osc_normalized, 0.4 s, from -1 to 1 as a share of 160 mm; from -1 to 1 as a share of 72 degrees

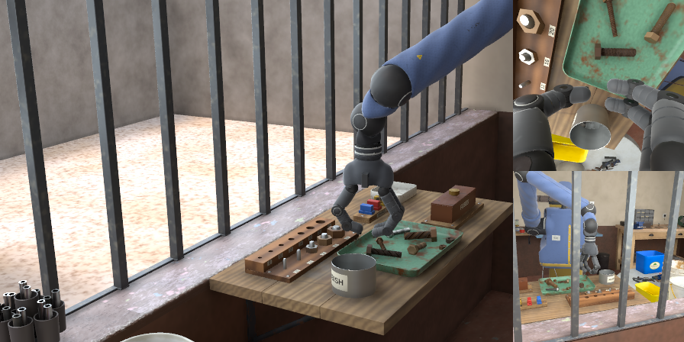R 668 206 81, 0 0 -100, -80 -59 0, 21, tips 0 -23 158, 15 21 160, -15 21 160. Base. Camera -480 1351 684, 78 -57 -27, -60 -80 -4

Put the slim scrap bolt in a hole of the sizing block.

[0.317, -0.546, -0.145, 0.001, 0.003, 0.245, 0.72, 0.000, 0.000, 0.000, 0.000, 0.000, 0.000, 0.000, 0.000, 0.000, 0.000, 0.000, 0.000]
